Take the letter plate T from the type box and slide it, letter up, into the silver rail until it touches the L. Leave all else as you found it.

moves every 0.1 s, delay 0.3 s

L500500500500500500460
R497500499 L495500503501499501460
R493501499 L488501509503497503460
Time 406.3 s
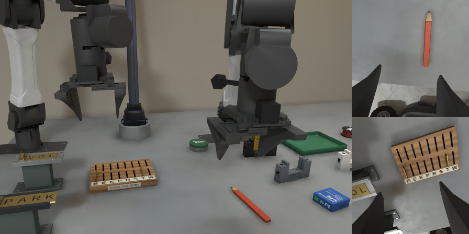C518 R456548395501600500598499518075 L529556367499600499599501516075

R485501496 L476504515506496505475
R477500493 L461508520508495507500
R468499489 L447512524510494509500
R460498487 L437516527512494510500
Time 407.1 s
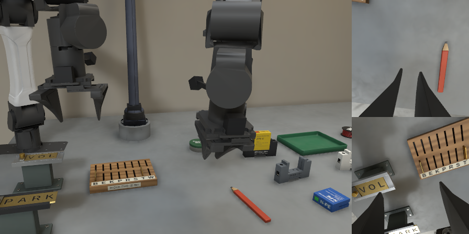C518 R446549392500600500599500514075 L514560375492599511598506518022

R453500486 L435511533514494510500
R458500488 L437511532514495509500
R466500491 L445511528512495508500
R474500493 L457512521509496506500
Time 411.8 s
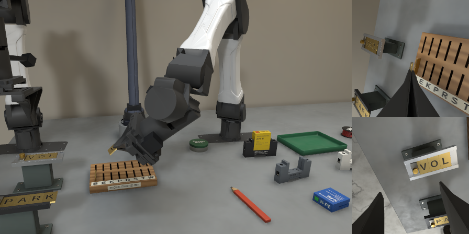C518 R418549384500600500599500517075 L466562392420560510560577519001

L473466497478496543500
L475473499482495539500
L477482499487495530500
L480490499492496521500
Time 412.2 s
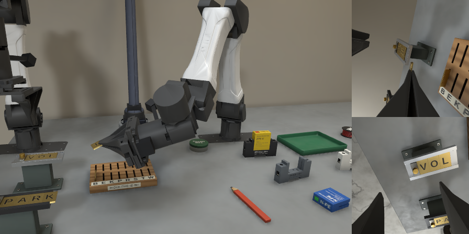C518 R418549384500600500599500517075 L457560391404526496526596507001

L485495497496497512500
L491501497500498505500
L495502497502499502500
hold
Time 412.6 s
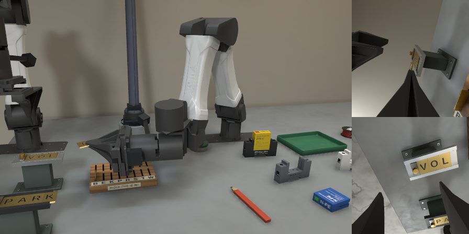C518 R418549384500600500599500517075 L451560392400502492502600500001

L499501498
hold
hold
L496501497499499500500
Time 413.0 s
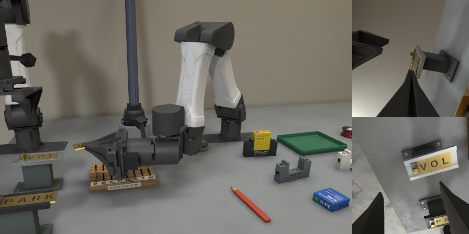C518 R418549384500600500599500517075 L449561391400500491500600501001

L492503495497499500500
L487506493496499499500
L485508493496499499500
L487508494497499499500
L490508495
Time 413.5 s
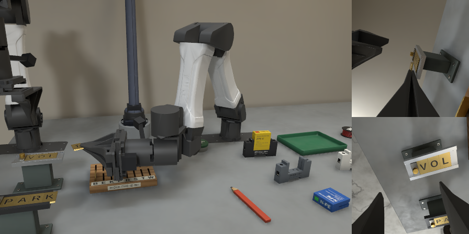C518 R418549384500600500599500517075 L448561391400500492500600500001

hold
hold
hold
hold
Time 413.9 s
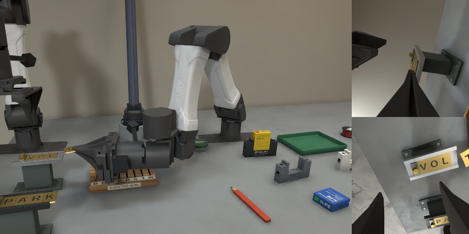C518 R418549384500600500599500517075 L444562389400499492500600497001

L500504501500501499500
L500506502501503499500
L500508503501503498500
L500510503
L500509502
L499508500499502499500
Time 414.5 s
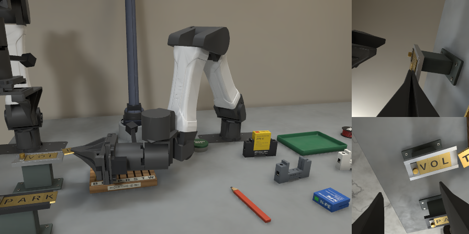C518 R418549384500600500599500517075 L444563389400500492500600497001

L499506499499501500500
L498504499498500501500
L498502501498499501500
L498501502
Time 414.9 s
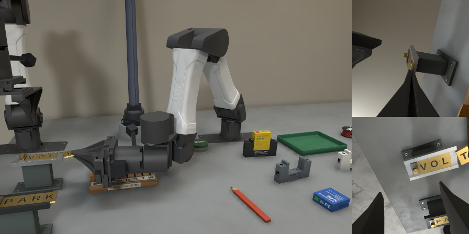C518 R418549384500600500599500517075 L444565389400500493501600497001

L498502504
L498502505500499500500
L498502506
L499503506
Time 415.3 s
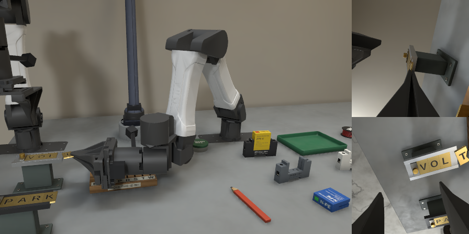C518 R418549384500600500599500517075 L443565389400500493500600496001

L499503505
hold
hold
L500506507505505497500
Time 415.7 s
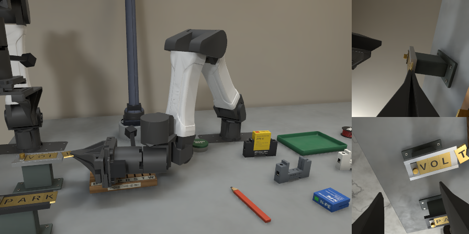C518 R418549384500600500599500517075 L443565390400499492499600495001

L502508509507509496500
L502509509508513496500
L502509510509517496500
L502509510508518496500
L502509510507518496500
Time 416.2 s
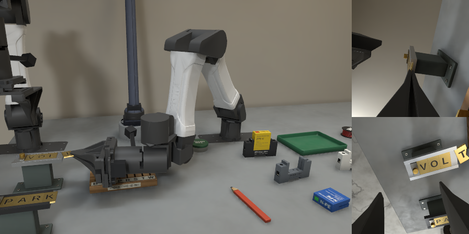C518 R418549384500600500599500517075 L443565390400499492499600496001

L501509509506518496500
L501510508504518496500
L501509507503516496500
L500508505502514497500
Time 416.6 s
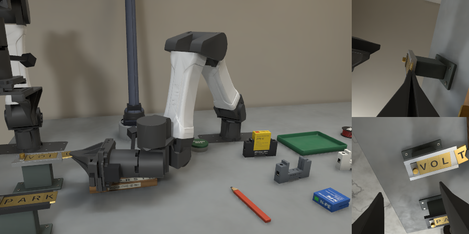C518 R418549384500600500599500517075 L443565390400500503500600499001

L499507504503511497500
L497505503
L495505501504504498500
L492504498503501498500
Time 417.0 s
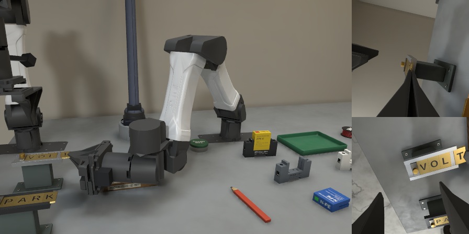C518 R418549384500600500599500517075 L442565389401500515500600499001

L492504497
L492504497503499498500
L494503497
L493503497
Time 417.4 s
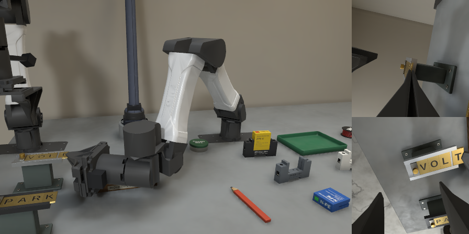C518 R418549384500600500599500517075 L442565389402501520501600500001

hold
hold
L493500497501496500500
L493498497499494501500
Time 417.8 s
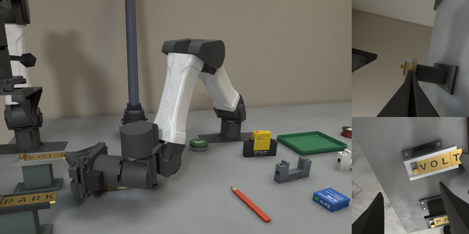C518 R418549384500600500599500517075 L441565388402501522501600500001

L493498498
L494498499500493501500
hold
hold
L494498498501496500522
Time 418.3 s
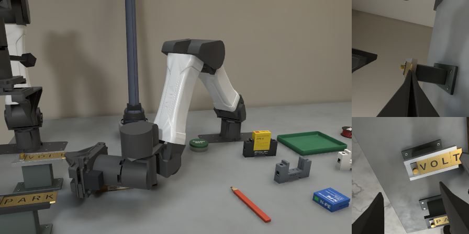C518 R418549384500600500599500517075 L440565389402501521500600500001

hold
hold
hold
hold
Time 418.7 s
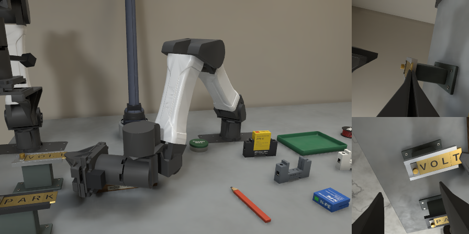C518 R418549384500600500599500517075 L440565389402500518500600499005

hold
L498503500501499499500
L503504502501500498500
L509508504503500496500
L516512507505501492500
L524512510507501487500
L529509515510501482500
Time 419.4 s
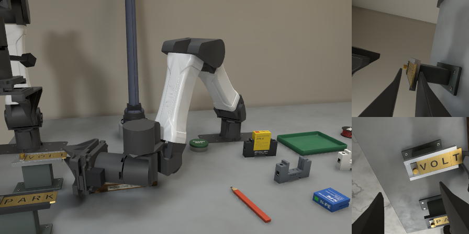C518 R418549384500600500599500517075 L440564389402500518499600499023

L533503518510501478500
L533498519508500477500
L526492514504499482500
L517491508501499488500
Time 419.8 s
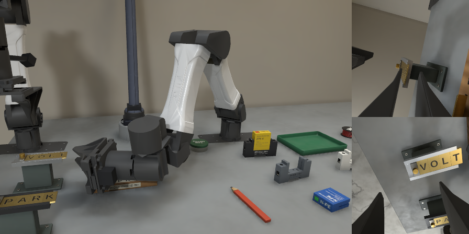C518 R418549384500600500599500517075 L446565390402506518507600503023

L510496504500499492500
L505499501
L502501500
hold
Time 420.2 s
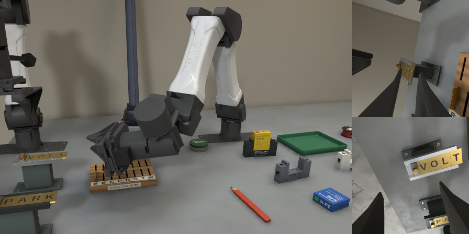C518 R418549384500600500599500517075 L453560394404521517522597505023

hold
hold
hold
hold
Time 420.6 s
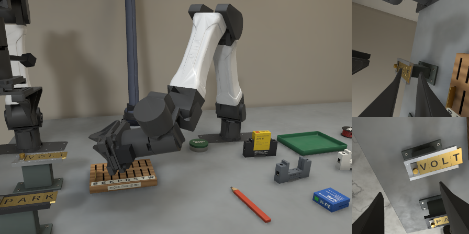C518 R418549384500600500599500517075 L454560394404523517525597506023

hold
hold
hold
hold
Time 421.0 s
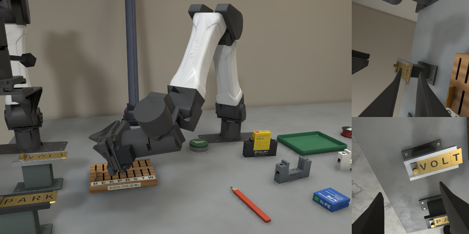C518 R418549384500600500599500517075 L454560394404524517525597506023

hold
hold
hold
hold
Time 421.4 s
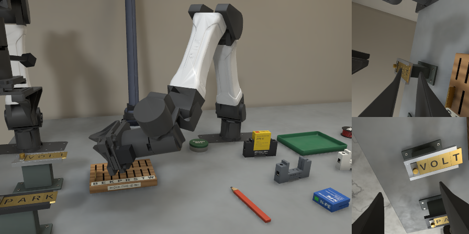C518 R418549384500600500599500517075 L454560394404524517525597506023

done
